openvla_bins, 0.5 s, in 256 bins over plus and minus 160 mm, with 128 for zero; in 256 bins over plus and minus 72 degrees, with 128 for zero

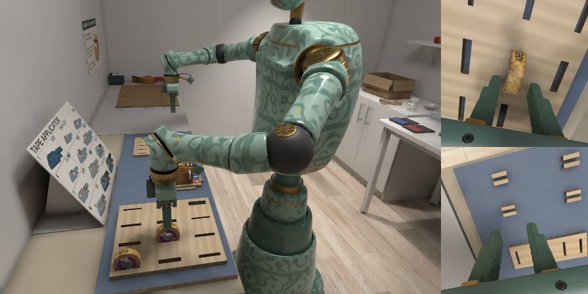R -215 -174 1351, -3 90 43, 20 43 -88, 30. L -139 185 773, -4 91 42, 21 42 -88, 33. Base. Camera 602, 4 -90 -43

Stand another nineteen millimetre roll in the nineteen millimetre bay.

128 128 128 128 128 128 70 128 135 131 128 128 128 76 128 128 128
